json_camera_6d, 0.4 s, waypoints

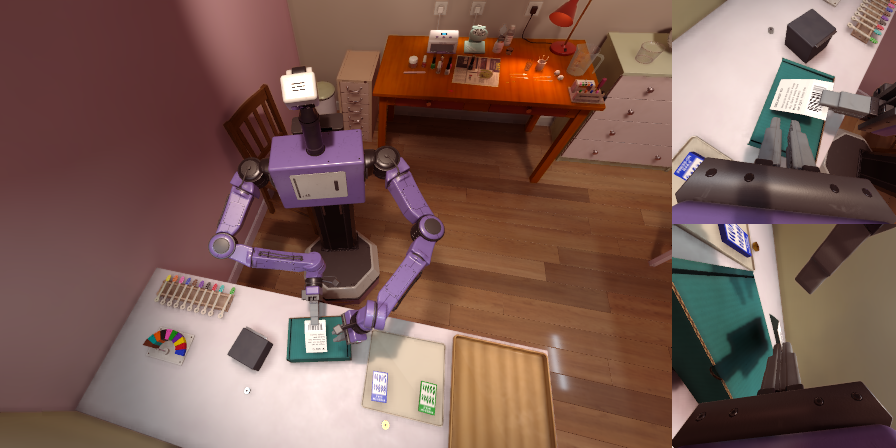R -76 352 1084, 4 96 -28, -9 -27 -96, 0. L 6 378 1016, -52 54 66, -19 -83 52, 13. Base. Camera 2028, -10 -52 -85
{"right": {"position": [-0.076, 0.352, 1.084], "rotation": [0.995, -0.063, -0.077, -0.091, -0.275, -0.957], "gripper": 0.000}, "left": {"position": [0.006, 0.378, 1.016], "rotation": [-0.831, -0.149, -0.536, -0.190, -0.830, 0.525], "gripper": 0.013}, "base": [0.000, 0.000, 0.000]}

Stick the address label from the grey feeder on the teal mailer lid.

{"right": {"position": [-0.073, 0.358, 1.095], "rotation": [0.995, -0.066, -0.077, -0.092, -0.275, -0.957], "gripper": 0.000}, "left": {"position": [-0.003, 0.382, 1.023], "rotation": [-0.831, -0.149, -0.536, -0.190, -0.830, 0.525], "gripper": 0.013}, "base": [0.000, 0.000, 0.000]}
